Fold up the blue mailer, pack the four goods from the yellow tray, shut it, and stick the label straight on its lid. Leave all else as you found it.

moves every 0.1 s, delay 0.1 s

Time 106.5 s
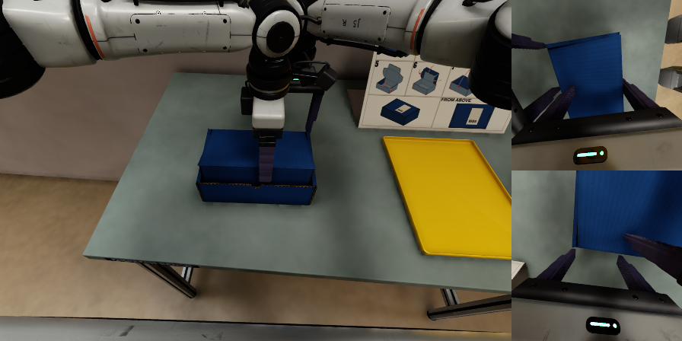C554 R518604360500600500400500502102e561522301 L503597330500600501497501400109e433522303 E502554

R512484502 L499511493488500500500
R512484502 L500507495492500500500
R511486501 L500507496
R507491501 L500508496496500500500
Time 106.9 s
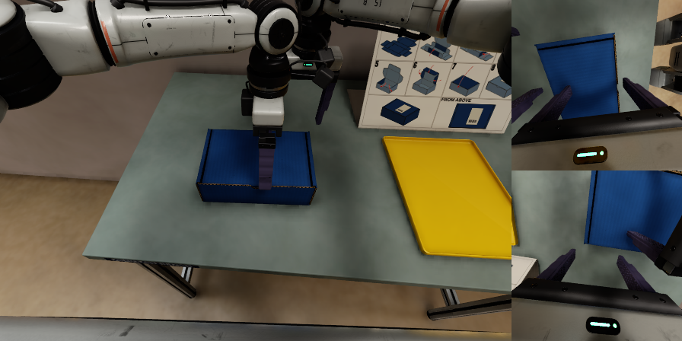C554 R523596361500600500400500502102e566518300 L503599328500600490497490401125e435525304 E502554

hold
hold
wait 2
L499507496
R500502501
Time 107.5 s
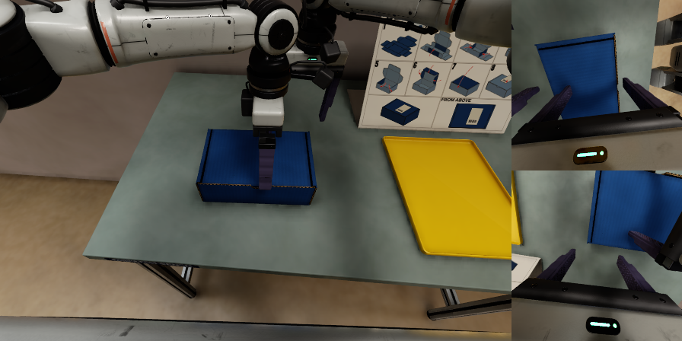C554 R524595361500600500400500502102e567517300 L503599328500600491497491400124e435525304 E502554

hold
hold
hold
R506498501 L499495496
R511497501 L496484497496500501460
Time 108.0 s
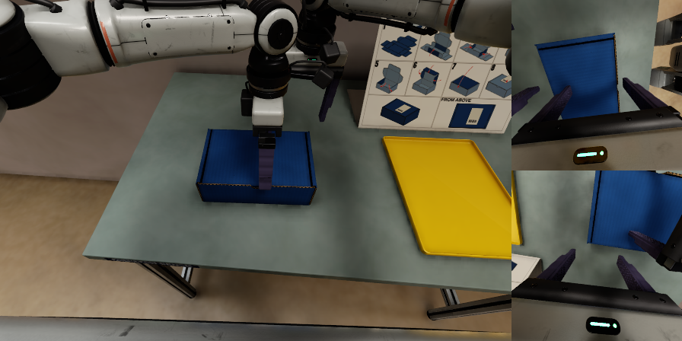C554 R524595361500600500400500502102e567517300 L503599328500600490497490401124e435525304 E502554

R509497500 L479486503499500500460e483488498
R502499496500500500460 L460494508503500500460e462491495
R500500481500500500460 L450501510505500500500e453497492
R501501465500500500460 L450503511505500500460e456499490
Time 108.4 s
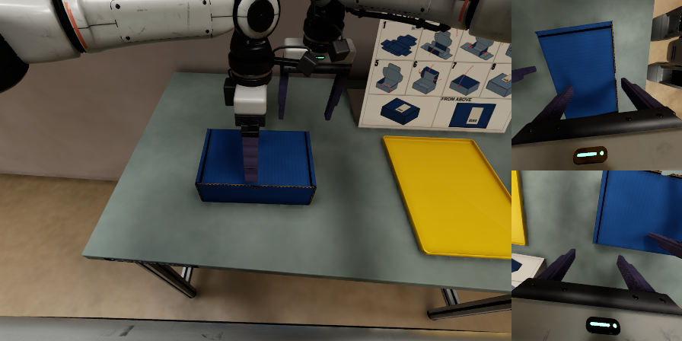C554 R527594360500600500400500502102e569516299 L494594329500600491497491400106e426521302 E502554

R502503457e529483489 L453506510505500500465e458501487
R500505456499500500460 L456509509505500500500e463503487
R499507456499500500460 L472508505503500500500
R499509459499500500460 L491505501
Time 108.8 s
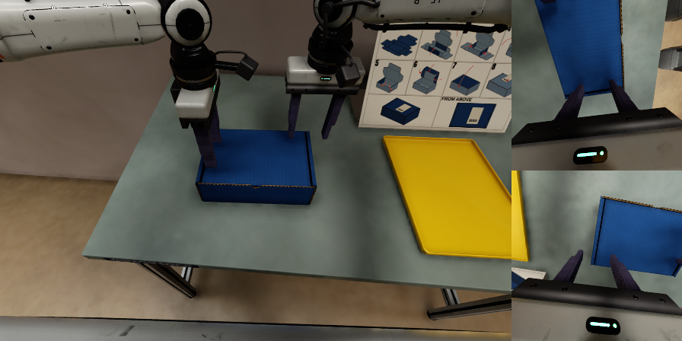C554 R528595343500600501400500502058e582509294 L472596334501600499497499400051e407522297 E502554

R500513475498500500462 L500507500
R500515492 L501513501
R500516499499500500500 L499515501
R502516500 L497516500
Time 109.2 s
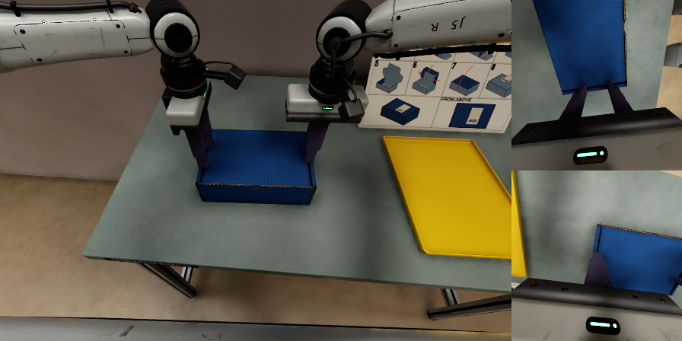C554 R528600332500600500400500502000e587508293 L470600334501600500497500400050e405523296 E502554

R502517500 L497517500
R502512500 L498514500
R501495500 L499496501
R500477500 L499477501
